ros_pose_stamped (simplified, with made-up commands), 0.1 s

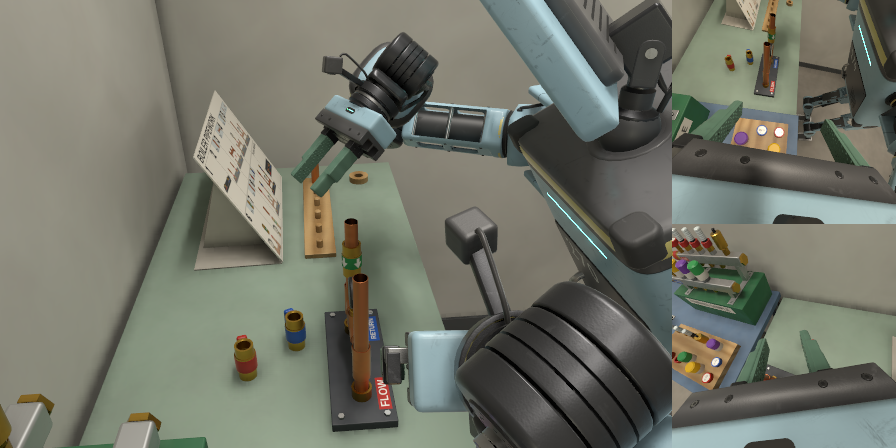R 520 -87 353, 70 37 -61, 46 -89 -1, 44. L 417 288 368, -8 -74 -67, -99 11 0, 110. Base. Camera 544 605 698, -7 -85 -52, -99 10 -3
right_pose: {position: {x: 0.5204, y: -0.0871, z: 0.3530}, orientation: {x: -0.873, y: -0.211, z: -0.427, w: 0.108}}
right_gripper: {position: 0.0441}
left_pose: {position: {x: 0.4170, y: 0.2882, z: 0.3675}, orientation: {x: 0.610, y: -0.679, z: 0.275, w: 0.303}}
left_gripper: {position: 0.1100}
base: {forward: 0.0000, left: 0.0000, turn_left: 0.000}

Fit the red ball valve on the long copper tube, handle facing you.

right_pose: {position: {x: 0.5335, y: -0.0879, z: 0.3331}, orientation: {x: -0.870, y: -0.266, z: -0.394, w: 0.128}}
left_pose: {position: {x: 0.4176, y: 0.2882, z: 0.3673}, orientation: {x: 0.610, y: -0.679, z: 0.275, w: 0.303}}
base: {forward: -0.0001, left: 0.0000, turn_left: 0.000}
